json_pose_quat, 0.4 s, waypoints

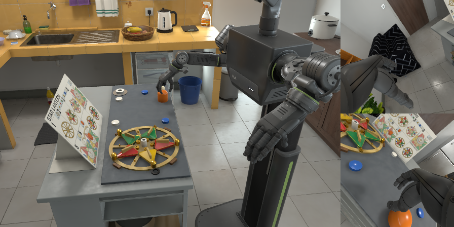R 260 -492 116, 1 1 -100, 100 -3 1, 38, tips 12 13 104, 20 65 105, 5 64 105, -8 34 55, -18 33 50. L 357 431 427, 0 0 -100, -100 0 0, 81, tips 13 10 103, 18 -89 104, 3 -90 105, -11 -90 102, -24 -88 86. Base. Camera 740 825 830, -31 -80 -52, -93 36 0
{"right": {"position": [0.260, -0.492, 0.116], "rotation": [0.000, -0.719, -0.695, -0.004], "gripper": 0.038, "thumb": [0.012, 0.013, 0.104], "index": [0.020, 0.065, 0.105], "middle": [0.005, 0.064, 0.105], "ring": [-0.008, 0.034, 0.055], "little": [-0.018, 0.033, 0.050]}, "left": {"position": [0.357, 0.431, 0.427], "rotation": [0.001, 0.707, -0.707, 0.000], "gripper": 0.081, "thumb": [0.013, 0.010, 0.103], "index": [0.018, -0.089, 0.104], "middle": [0.003, -0.090, 0.105], "ring": [-0.011, -0.090, 0.102], "little": [-0.024, -0.088, 0.086]}, "base": [0.000, 0.000, 0.000]}

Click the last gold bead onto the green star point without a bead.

{"right": {"position": [0.223, -0.656, 0.098], "rotation": [0.000, -0.881, -0.473, 0.001], "thumb": [0.012, 0.014, 0.104], "middle": [0.005, 0.065, 0.105], "ring": [-0.008, 0.034, 0.056], "little": [-0.018, 0.033, 0.049]}, "left": {"rotation": [0.000, 0.707, -0.707, -0.001]}}
